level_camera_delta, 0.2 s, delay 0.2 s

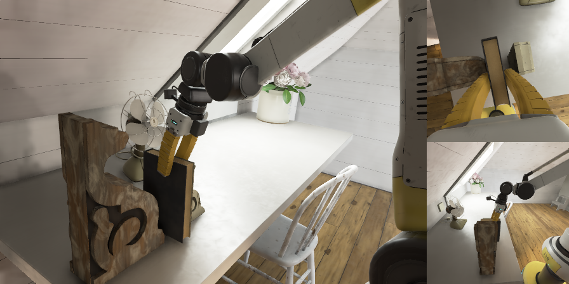R -79 311 701, -24 95 18, 57 -1 82, 29. Camera 502, 3 32 95, 100 -8 0

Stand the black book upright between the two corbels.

R487512508500500500518
